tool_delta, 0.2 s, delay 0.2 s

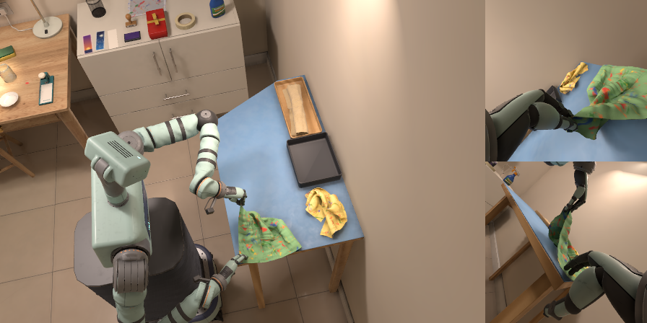R -159 1625 538, 34 86 38, 58 -51 63, 64, tips 13 1 105, 18 78 105, 3 78 105. L -138 1497 738, 13 99 2, -97 14 -19, 0, tips 14 -34 106, 19 -45 106, 3 -39 106. Base. Camera 1616, -7 85 52, 100 9 0

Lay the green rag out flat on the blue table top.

R503487493500500500499t500500500i500499501m500500500 L506505501t499485495i498511496m501504498 B500500500
